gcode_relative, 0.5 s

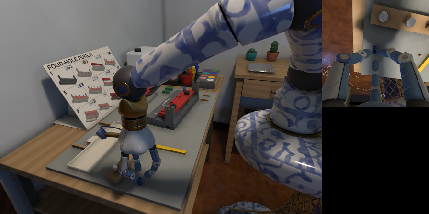R 461 296 58, -1 0 -100, -35 -94 0, 23, tips 0 -19 146, 17 9 146, -17 10 146. Base. Camera 262 648 453, 32 -83 -45, -94 -34 -3

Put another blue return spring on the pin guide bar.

G91 G1 X1.2 Y0.0 Z-24.6 A0.0 B0.0 C0.0 S22.9
